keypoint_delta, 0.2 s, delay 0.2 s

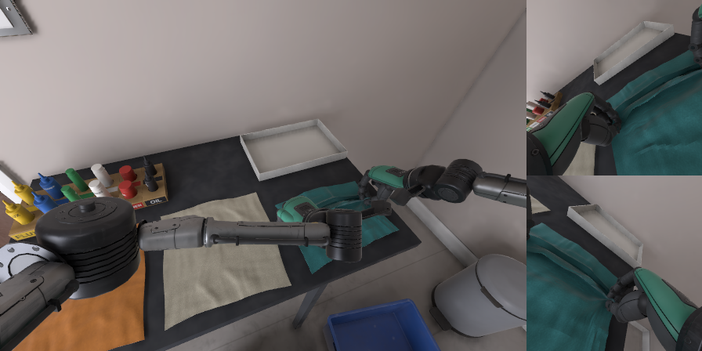R 280 495 376, -7 100 5, -40 -8 91, 0, tips 18 40 123, 22 54 124, 7 50 120, -10 42 60, -22 40 55. L 95 496 290, 1 100 9, 41 8 -91, 0, tips 17 -45 121, 22 -54 124, 5 -42 113, -10 -40 66, -21 -39 60. Base. Head -9 41. Camera 511, 1 74 68, 100 -2 0

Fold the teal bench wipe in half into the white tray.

R499497504502500492502501492t500519492i499490496m498491493r500500500l500500500 L499495504502500492503502492t502488494i499508497m500504493r500500500l500500500 B500500500 E499500
